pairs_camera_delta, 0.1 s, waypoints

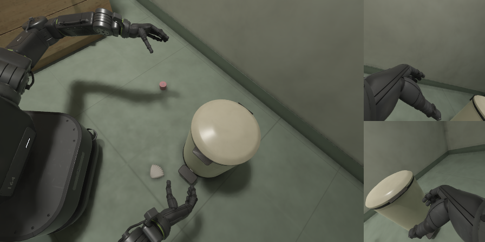R 0 204 549, 3 -59 81, 94 28 17, 61, tips 13 -3 105, 17 71 105, 3 70 106, -11 71 102, -23 73 92. L -90 -301 690, 70 69 19, -60 71 -37, 80, tips 13 7 104, 18 -85 106, 3 -86 105, -10 -86 102, -23 -83 88. Camera 925, 8 -42 -90

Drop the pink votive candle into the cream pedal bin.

R: position x=+1 y=+1 z=+121 rotation rx=-5.2 ry=+1.3 rz=-2.6 grip=-27 thumb thumb_x=+0 thumb_y=+19 thumb_z=+0 index index_x=+0 index_y=-10 index_z=+0 middle middle_x=+0 middle_y=-9 middle_z=+0 ring ring_x=+0 ring_y=-10 ring_z=+0 little little_x=+0 little_y=-10 little_z=+0 | L: position x=+1 y=+1 z=+121 rotation rx=+4.3 ry=-7.9 rz=-10.3 grip=+1 thumb thumb_x=+0 thumb_y=+0 thumb_z=+0 index index_x=+0 index_y=+0 index_z=+0 middle middle_x=+0 middle_y=-1 middle_z=+0 ring ring_x=+0 ring_y=+0 ring_z=+0 little little_x=+0 little_y=-2 little_z=-1
